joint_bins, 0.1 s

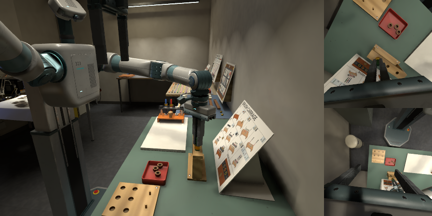R joints 135 58 -100 110 -58 108 -125, 463 -348 512, 0 0 -100, 0 100 0, 128. L joints 83 -11 -86 46 81 -89 104, 698 -141 160, 0 0 -100, -74 68 0, 11. Torso joints 760. Base. Camera 698 -831 528, -20 93 -30, 98 20 -3

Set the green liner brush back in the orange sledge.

128 128 128 128 128 128 128 255 135 129 129 129 133 123 129 0 128 128 128 128
